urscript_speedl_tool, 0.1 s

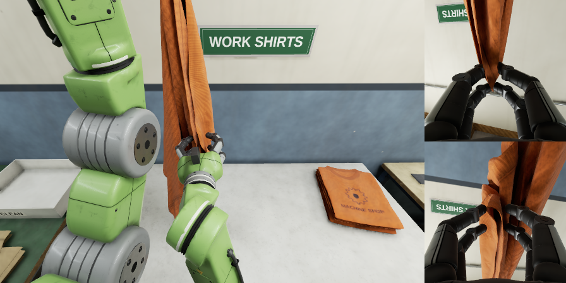R -28 313 399, -3 15 99, -98 17 -6, 27, tips 19 -20 147, 18 23 146, -18 23 147, -18 -23 146. L -86 -99 462, 19 17 97, -98 0 20, 0, tips 20 5 146, 18 -5 147, -18 -7 148, -18 3 146. Base. Head 0 37. Camera 843, 0 61 79, 100 0 0

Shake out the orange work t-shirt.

speedl(in_tool([0.000, 0.000, 0.000, 0.00, 0.00, 0.00]), a=5) # right
rq_move(220) # right
set_thumb([0.000, 0.020, 0.000]) # right
set_index([0.000, -0.015, 0.000]) # right
set_middle([0.000, -0.015, 0.000]) # right
set_ring([0.000, 0.015, 0.000]) # right
speedl(in_tool([0.000, 0.000, 0.000, 0.00, 0.00, 0.00]), a=5) # left
rq_move(255) # left
set_thumb([0.000, 0.000, 0.000]) # left
set_index([0.000, 0.000, 0.000]) # left
set_middle([0.000, 0.000, 0.000]) # left
set_ring([0.000, 0.000, 0.000]) # left
set_base([0.000, 0.000, 0.00])
set_head([0.00, 0.00])
